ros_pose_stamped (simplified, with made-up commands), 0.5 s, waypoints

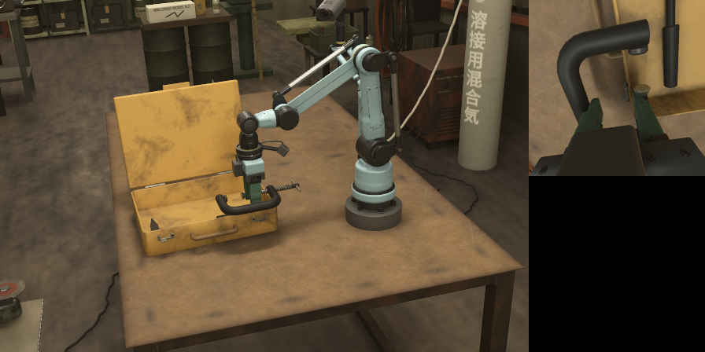R 337 60 964, 0 0 -100, 19 -98 0, 45. Camera 410 1619 1752, -6 -91 -42, -99 10 -6
pose: {position: {x: 0.3369, y: 0.0597, z: 0.9643}, orientation: {x: -0.996, y: -0.093, z: 0.001, w: 0.001}}
gripper: {position: 0.0448}

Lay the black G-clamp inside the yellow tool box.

pose: {position: {x: 0.4170, y: -0.0382, z: 0.9643}, orientation: {x: -0.995, y: -0.101, z: 0.001, w: 0.000}}
gripper: {position: 0.0574}
